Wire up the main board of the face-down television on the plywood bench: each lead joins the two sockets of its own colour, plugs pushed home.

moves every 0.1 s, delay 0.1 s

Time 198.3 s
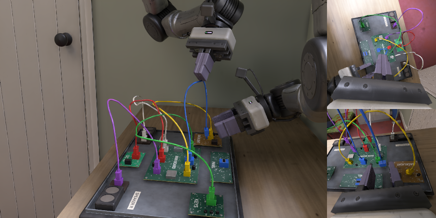C516 R534562431410543505504496600036e563515352 L523529422468580450416500554000e503501519

R485500501
R491500500
R496500500
R499500500
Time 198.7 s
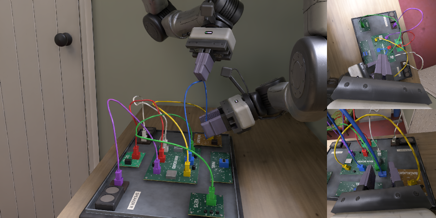C516 R527562431411545504502495600036e559515353 L523529422468580450416500554000e503501519

R500500500500500500464
hold
hold
hold
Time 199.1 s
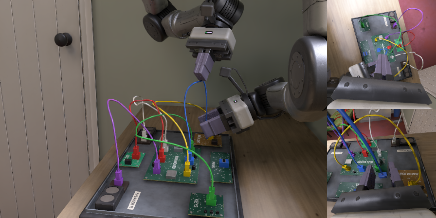C516 R527562432411545504502495600036e559515353 L523529422468580450416500554000e503501519

hold
hold
hold
hold
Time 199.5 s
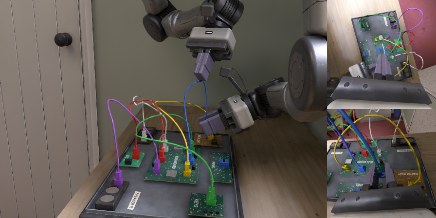C516 R527562432411545504502495600019e559515353 L523529422468580450416500554000e503501519

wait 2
R502500495500501501500 L499503498
R506500489499501502500 L499506496
R511500479498502503500 L499511492
R515500471498504503500 L499517489
R517502466498505504500 L498522486
